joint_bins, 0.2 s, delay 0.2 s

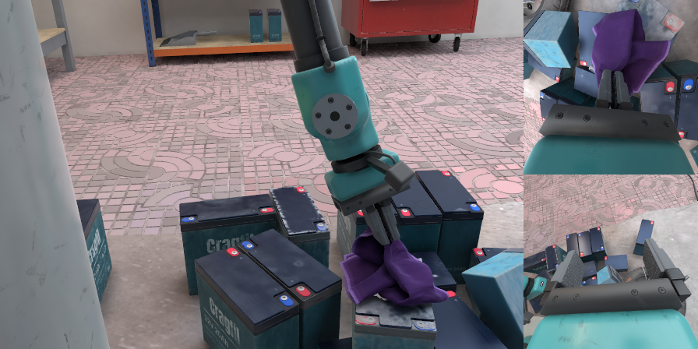R joints 40 78 84 117 49 -6, 625 -359 526, 84 34 -43, 40 -92 5, 94. L joints -8 117 66 -59 -6 105, 490 -115 260, -2 -42 -91, -61 72 -32, 5. Camera -81 -256 622, 78 46 -43, 49 -87 -3

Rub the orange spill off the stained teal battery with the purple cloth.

128 128 128 128 128 128 255 128 128 129 119 128 136 0
